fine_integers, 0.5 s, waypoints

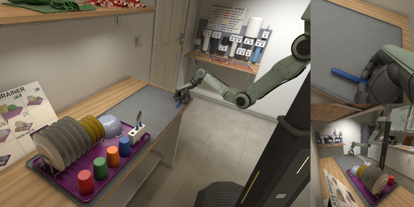R 486 416 3, -36 7 -93, 55 82 -15, 0, tips 22 41 129, 24 69 131, 8 52 89, -13 49 79. Base. Camera -712 765 726, 85 -11 -52, -8 -99 9
48625,41576,347,-8392,-26326,603,0,2186,4149,12894,2440,6851,13057,830,5230,8921,-1339,4864,7949,0,0,0

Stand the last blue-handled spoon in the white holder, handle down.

48578,41550,1677,-8449,-26300,607,46,2234,4426,12739,2472,6568,12944,834,5239,8130,-1338,4870,7352,-1,-2,2
